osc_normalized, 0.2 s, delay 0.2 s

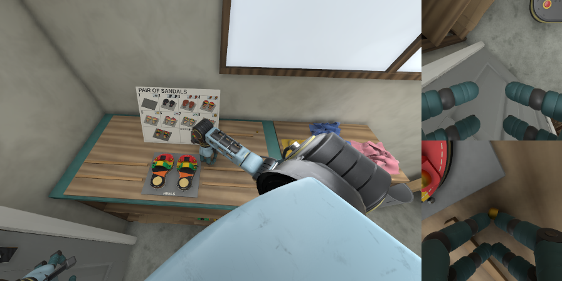R 405 -294 885, -15 -5 -99, 32 -95 0, 3, tips 19 -9 131, 19 10 131, -19 6 130, -19 -7 130. L 343 315 962, 17 0 -98, -98 0 -17, 22, tips 19 19 109, 19 -19 109, -19 -19 109, -19 19 109. Base. Head -40 53. Camera 109 -48 1565, 46 -39 -80, -64 -77 0

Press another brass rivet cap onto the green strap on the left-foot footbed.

[-0.008, -0.017, -0.001, 0.001, 0.001, -0.094, 0.99, 0.000, 0.000, 0.000, 0.000, 0.000, 0.000, 0.000, 0.000, 0.000, 0.000, 0.000, 0.000, 0.000, 0.000, 0.000, 0.000, 0.000, 0.000, 0.62, 0.000, 0.000, 0.000, 0.000, 0.000, 0.000, 0.000, 0.000, 0.000, 0.000, 0.000, 0.000, 0.000, 0.000, 0.000, 0.000, 0.000]
